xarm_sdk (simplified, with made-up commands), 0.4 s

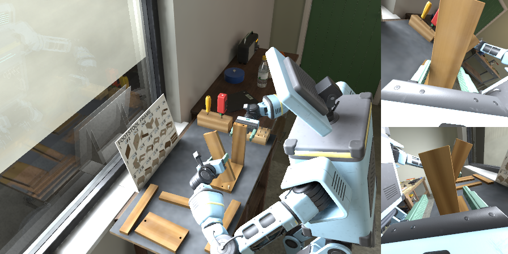R 413 -150 1015, -4 100 0, 100 4 0, 86. L 446 43 1026, 3 -97 -25, -88 -14 46, 64. Base. Camera 37 1063 2078, 37 -69 -62, -89 -45 -4
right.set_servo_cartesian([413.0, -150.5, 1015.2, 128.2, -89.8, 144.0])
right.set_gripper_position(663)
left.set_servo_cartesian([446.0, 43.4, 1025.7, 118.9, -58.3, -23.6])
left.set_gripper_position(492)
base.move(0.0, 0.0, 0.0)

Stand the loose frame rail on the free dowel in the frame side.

right.set_servo_cartesian([412.8, -150.5, 1014.8, 162.6, -89.8, 109.7])
left.set_servo_cartesian([410.5, 59.6, 1033.1, 113.3, -84.9, -22.3])
left.set_gripper_position(415)
base.move(0.0, 0.1, 0.0)
